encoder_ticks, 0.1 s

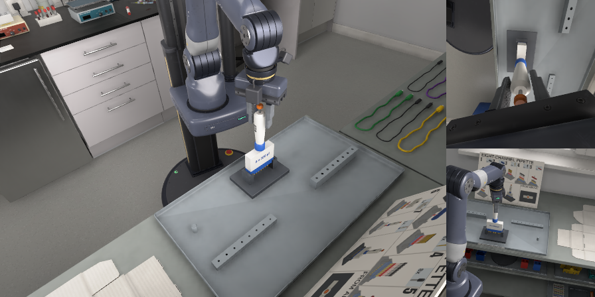R joints 0 20 86 0 74 55, 470 0 212, 0 0 -100, 82 58 0, 35. Torso joints 429. Base. Camera 990 -292 669, -69 25 -68, 41 91 -8
2047,2274,3029,2045,2889,2673,35,429,0,0,2048

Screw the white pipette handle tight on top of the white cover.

2049,2275,3029,2048,2889,2378,35,429,0,0,2048
